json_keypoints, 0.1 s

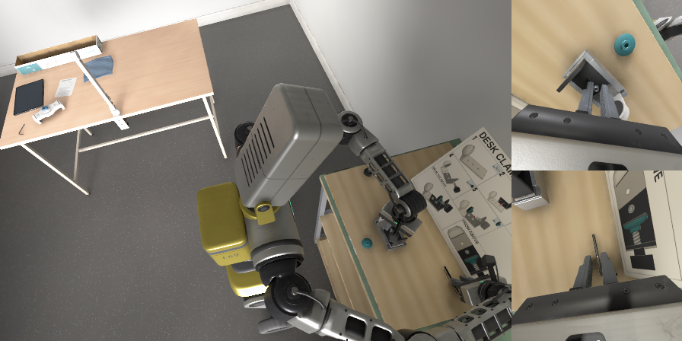R 572 -246 62, -2 42 -91, 100 4 0, 17. L 446 -47 62, 0 0 -100, -56 83 0, 14. Base. Camera 42 -331 1106, 0 52 -86, 97 -20 -11
{"right": {"points": [573.6, -297.1, 170.4, 553.3, -247.2, 61.6, 590.1, -245.6, 61.7]}, "left": {"points": [446.3, -47.0, 181.8, 437.0, -32.9, 61.8, 455.8, -61.0, 61.8]}, "base": [0.0, 0.0, 0.000]}

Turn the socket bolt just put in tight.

{"right": {"points": [573.9, -297.1, 170.5, 553.3, -247.3, 61.7, 590.2, -245.6, 61.7]}, "left": {"points": [445.7, -47.8, 181.8, 430.7, -40.4, 61.8, 461.1, -55.2, 61.8]}, "base": [0.2, 0.0, 0.001]}
